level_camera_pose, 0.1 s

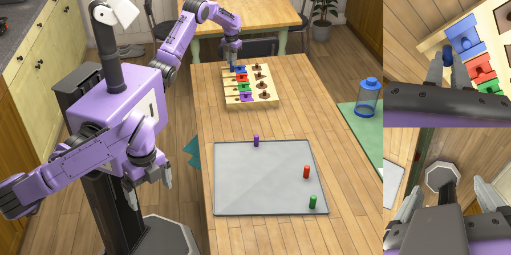R -163 742 678, 0 100 0, -77 0 -63, 94. L 125 990 1759, 0 100 0, 75 0 -66, 19. Base. Camera 1082, -5 62 78, 100 8 0
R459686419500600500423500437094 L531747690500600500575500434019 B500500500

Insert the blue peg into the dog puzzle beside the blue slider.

L531751690500600500575500434000
